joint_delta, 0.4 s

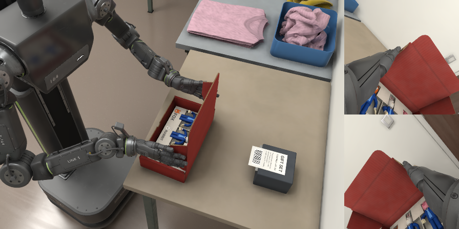R joints 11 22 -38 113 -14 -23 130, 522 7 933, 39 92 3, 92 -39 -6, 23, tips 46 88 62, 22 117 86, 3 129 85, -16 123 79, -35 102 72. L joints -12 34 -13 126 -24 -21 146, 494 180 932, 66 -75 4, -75 -65 6, 25, tips 47 -87 63, 23 -121 81, 4 -129 85, -15 -121 82, -35 -104 71. Torso joints 680. Base. Camera 825 -464 1760, -34 52 -79, 84 54 0

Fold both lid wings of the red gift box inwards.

R668541429505709283512501t500500500i501503496r501499501l502500501 L674652401523767293502498t498499500i500500500m500500498r500500500l502502502 B500500500
